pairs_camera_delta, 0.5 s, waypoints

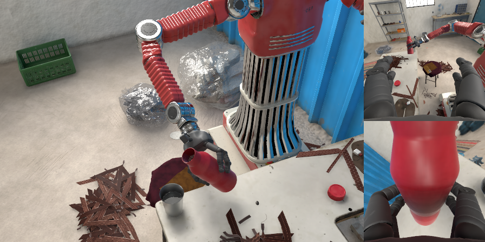R 98 163 1112, 43 81 -40, -77 56 29, 48, tips 18 -32 144, 18 32 146, -18 38 146, -18 -36 146. L 608 -293 1139, -90 43 9, -21 -61 77, 126, tips 18 74 147, 18 -74 147, -18 -74 147, -18 74 147. Camera 1816, -6 -70 -71

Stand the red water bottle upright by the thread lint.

R: position x=+130 y=-30 z=+11 rotation rx=-12.3 ry=-31.2 rz=+8.7 grip=-15 thumb thumb_x=+0 thumb_y=+32 thumb_z=-12 index index_x=+0 index_y=-48 index_z=-23 middle middle_x=+0 middle_y=-51 middle_z=-22 ring ring_x=+0 ring_y=+49 ring_z=-21 | L: position x=+0 y=-1 z=+0 rotation rx=-0.1 ry=+0.0 rz=+0.0
